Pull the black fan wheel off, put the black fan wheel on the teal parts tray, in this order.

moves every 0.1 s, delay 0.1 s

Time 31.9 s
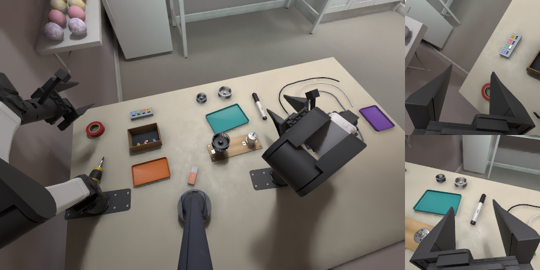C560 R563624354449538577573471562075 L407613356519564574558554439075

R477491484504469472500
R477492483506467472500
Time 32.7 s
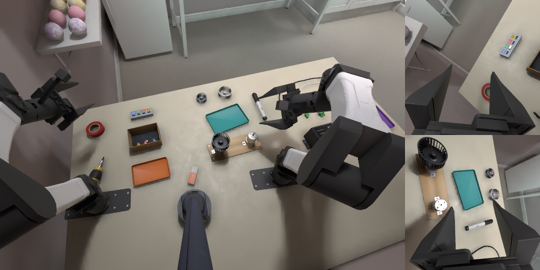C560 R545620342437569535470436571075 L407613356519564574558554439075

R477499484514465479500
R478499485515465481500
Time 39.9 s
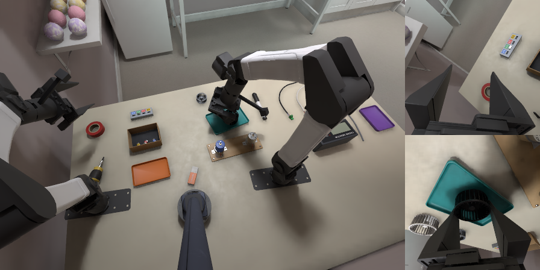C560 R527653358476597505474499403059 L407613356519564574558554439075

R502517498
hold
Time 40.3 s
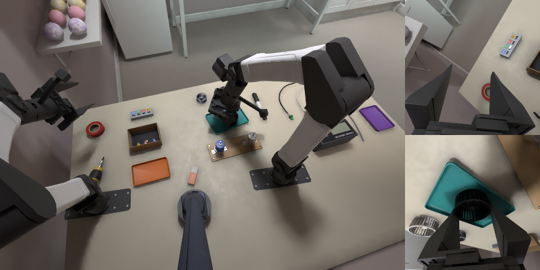C560 R527653358475597506474500403059 L407613356519564574558554439075

R502516498498499499510
R502514498498499499508
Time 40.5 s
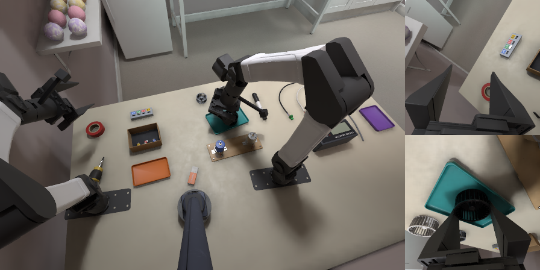C560 R527654359475597506474500403061 L407613356519564574558554439075

R502509497498500499506
R502508497
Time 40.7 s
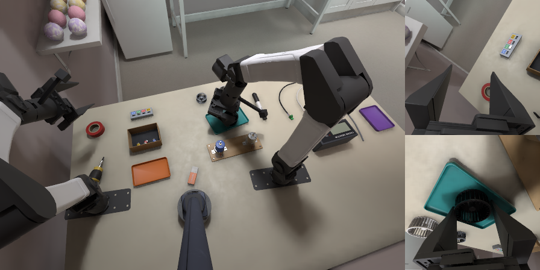C560 R527654359475597506475499403067 L407613356519564574558554439075

hold
hold
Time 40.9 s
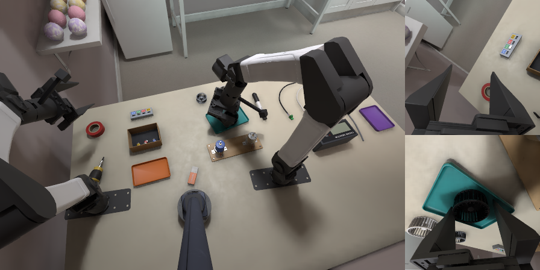C560 R527654359475597506474499403075 L407613356519564574558554439075

R502506497
R503495497
R504482496
R506463497
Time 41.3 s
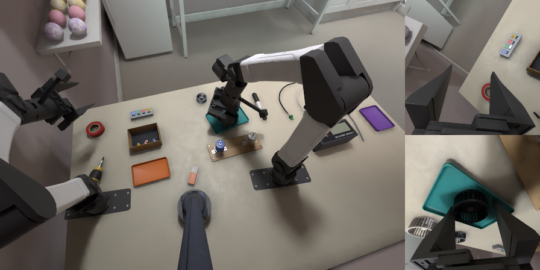C560 R527654358475597505474499403075 L407613356519564574558554439075

R508449500
R509450501
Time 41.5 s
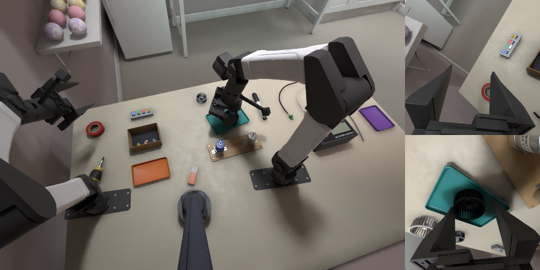C560 R529651357477597503474497403075 L407613356519564574558554439075

R509462500
R506478499
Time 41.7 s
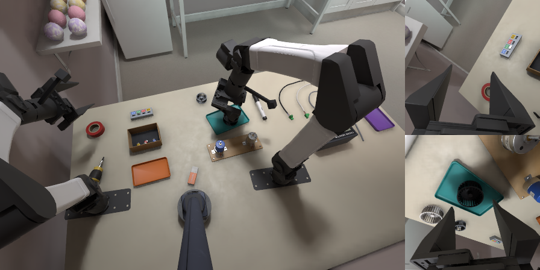C560 R531639357476597504474498403075 L407613356519564574558554439075

hold
R500495500
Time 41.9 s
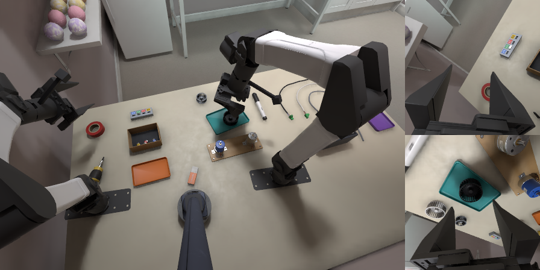C560 R532635357477597504474498403075 L407613356519564574558554439075

hold
hold
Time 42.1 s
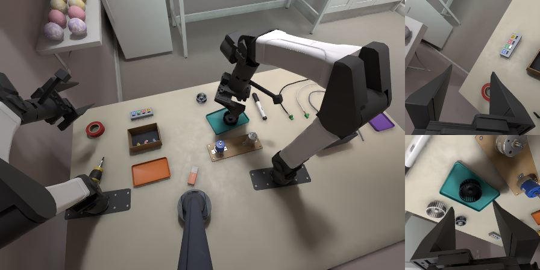C560 R533634356477597504474497403075 L407613356519564574558554439075

hold
hold
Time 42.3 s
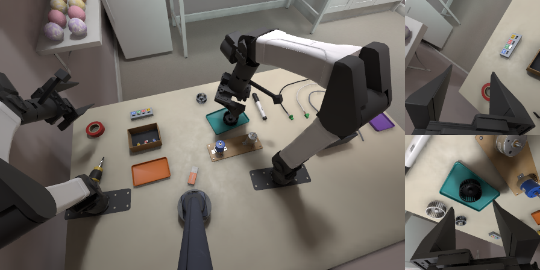C560 R533634356477597504474497403075 L407613356519564574558554439075

hold
hold
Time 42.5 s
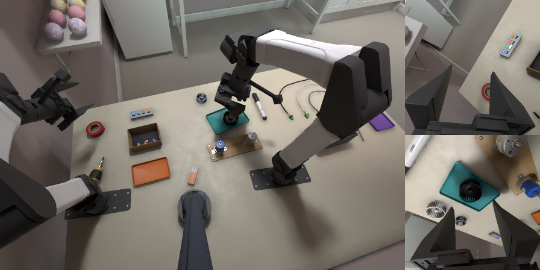C560 R533634356477597504474497403075 L407613356519564574558554439075

hold
hold
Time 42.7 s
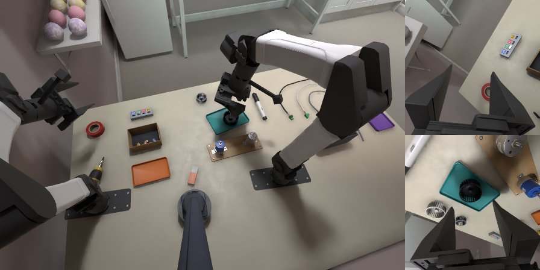C560 R533634356477597504474497403075 L407613356519564574558554439075

done
